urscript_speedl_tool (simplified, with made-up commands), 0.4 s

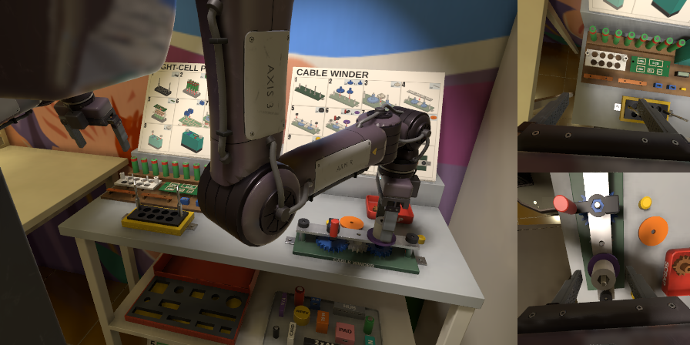R 263 377 546, 0 100 0, 23 0 97, 70. L -380 273 730, 7 94 34, 98 0 -19, 110. Base. Camera 457, 0 43 90, 100 -1 0

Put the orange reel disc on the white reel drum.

right: speedl(in_tool([0.018, 0.035, -0.084, 0.00, 0.00, 0.00]), a=5)
right: rq_move(93)
left: speedl(in_tool([0.000, 0.000, 0.000, 0.00, 0.00, 0.00]), a=5)
left: rq_move(0)
set_base([0.000, 0.000, 0.000])
